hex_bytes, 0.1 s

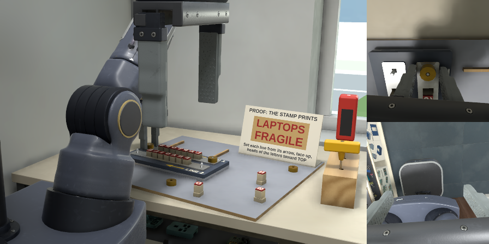R 2 89 449, 0 100 0, -43 0 -90, 110. L -95 382 1302, 1 100 -1, 64 0 77, 35. Base. Camera 427, 0 24 97, 100 -1 0

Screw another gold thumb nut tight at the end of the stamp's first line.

8008008008008008000008008008007FF800544AD8800800800
